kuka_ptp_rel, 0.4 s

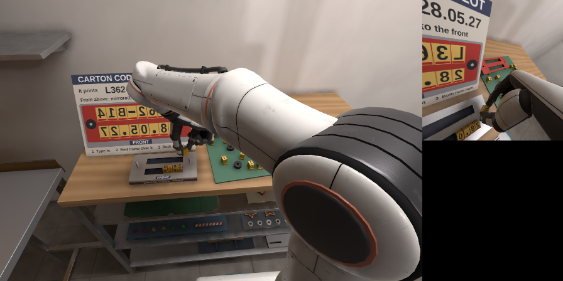R joints -34 3 104 -56 87 69, 519 193 99, -10 10 -99, 61 -78 -14, 10, tips 30 36 178, 30 72 175, 9 62 105, -14 57 94, -31 56 87. Torso joints 381. Base. Camera 24 152 593, 73 -5 -68, -7 -100 0

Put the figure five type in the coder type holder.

PTP_REL {A1 -1.27, A2 -1.69, A3 2.23, A4 4.67, A5 -9.31, A6 -10.26}
GRIP(0.0)
